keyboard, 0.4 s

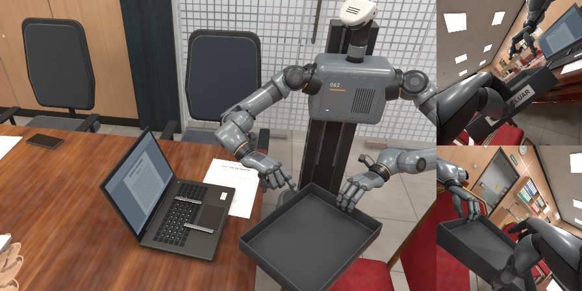R 174 691 753, 36 87 -35, 62 -50 -61, 69, tips 17 -11 122, 29 104 124, 6 44 78, -13 40 72. L 393 767 768, -47 80 -36, 65 59 47, 1, tips 17 -43 122, 25 -62 123, 6 -59 124, -14 -60 120. Camera 874, 0 57 82, 100 0 0

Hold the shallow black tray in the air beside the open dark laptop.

R> a1 f1 e1 x1 thumb 0 2 1 index -1 -2 1 middle 0 0 -4 ring 0 1 -4 L> x1
